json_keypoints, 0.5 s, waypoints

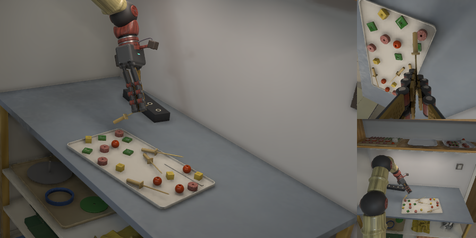R 686 91 113, 6 -52 -85, 75 59 -31, 2. Base. Camera 134 -1196 691, 43 81 -40, 90 -42 12
{"arm": {"points": [678.2, 153.7, 214.7, 677.7, 84.9, 115.8, 693.9, 97.7, 109.2]}, "base": [0.0, 0.0, 0.000]}

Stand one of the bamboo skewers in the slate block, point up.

{"arm": {"points": [669.1, 330.4, 204.1, 733.0, 251.1, 139.7, 744.8, 266.7, 135.4]}, "base": [-0.1, 0.1, 0.000]}
